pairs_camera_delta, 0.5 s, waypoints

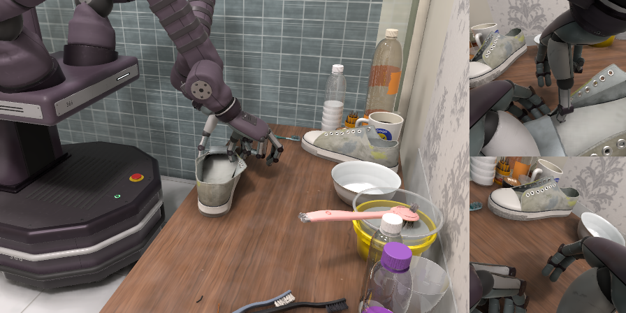R 43 6 1034, 1 80 60, 100 4 -6, 78, tips 15 -6 139, 23 87 141, 7 87 140, -8 32 70, -22 32 63. L -35 0 1066, -3 100 -5, -100 -3 6, 96, tips 15 13 140, 21 -98 140, 4 -97 141, -13 -92 136, -28 -94 121. Camera 521, 0 -89 -46

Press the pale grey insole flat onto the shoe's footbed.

R: position x=-5 y=+26 z=+15 rotation rx=+0.1 ry=+0.3 rz=-0.6 grip=-13 thumb thumb_x=+0 thumb_y=+5 thumb_z=+1 index index_x=+0 index_y=+0 index_z=+0 middle middle_x=+0 middle_y=-1 middle_z=+0 ring ring_x=+0 ring_y=+0 ring_z=+0 little little_x=+0 little_y=+0 little_z=+0 | L: position x=+0 y=+1 z=+0 rotation rx=+0.1 ry=-0.2 rz=+0.2 grip=-15 thumb thumb_x=+1 thumb_y=-15 thumb_z=+2 index index_x=+0 index_y=+11 index_z=+0 middle middle_x=+0 middle_y=+4 middle_z=+0 ring ring_x=+0 ring_y=+2 ring_z=+0 little little_x=+0 little_y=+0 little_z=+0
